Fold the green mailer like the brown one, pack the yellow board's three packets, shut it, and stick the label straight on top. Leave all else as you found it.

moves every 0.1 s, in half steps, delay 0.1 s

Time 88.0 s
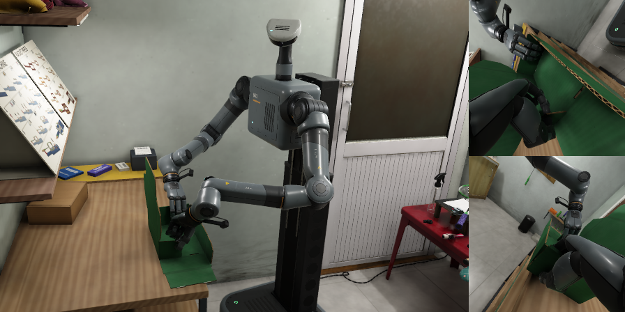C520 R456700615508596475529473408010t517536622i525561624m506563623r486564620e478651729 L458696554457586472539489409000t518471609i524456605m506455563r486457556e571646564

R500500500498500500500t503525489i499486495r500496499
R500498500496500498500m500495499r500496499
R498498500494500498500t503525489m500495498
R498498500494500500500i499486495m500495498r500496499
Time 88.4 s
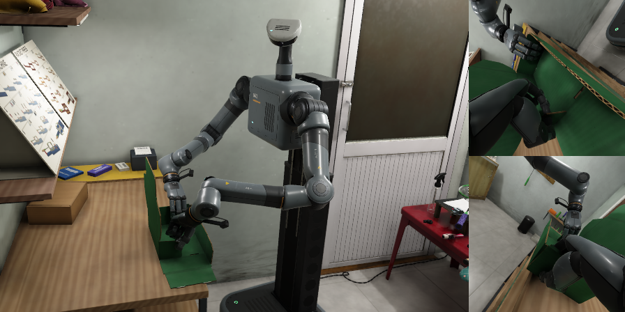C520 R457699615509596473529472408008t517536622i525560623m506562623r486563620e478651730 L458696554457586472539489409000t518471609i524456605m506455563r486457556e571646564

R500498500496500500500
hold
hold
R498500496511496491500t503521492i499489497m500496499
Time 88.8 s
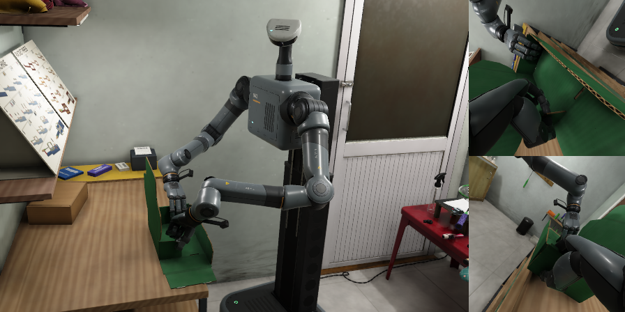C520 R456699615509595471529470409005t517538622i525558623m506560622r486562620e479651730 L458696554457586472540489409000t518471609i524456605m506455563r486457556e571646564

R496500494521494483500t503516495i500492498m500498500
R494500494527494480500t502512496i500494498m500499500r500498500
R496502494529494478500t502509497i500495498
R496502494527492478500t501508497i500496498r500499500
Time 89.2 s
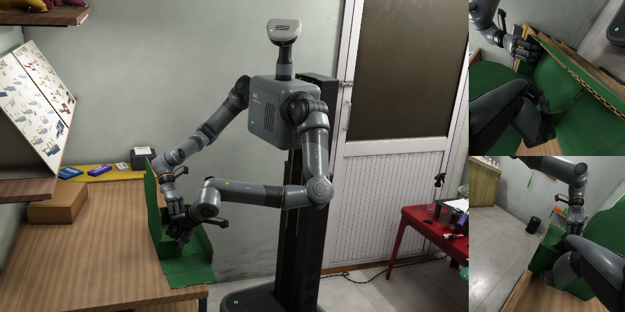C520 R456700614521597487530481406005t517538622i525559624m506561623r486561620e473649724 L458696554457586472539489409000t518471609i524456605m506455563r486457556e571646564

R496500496525492475500t501506498i500496499m500501500
R496502496524492473500t501505498
R496502496522492473500m500499500
R496502496519492475500t499505499m500500501r500501500
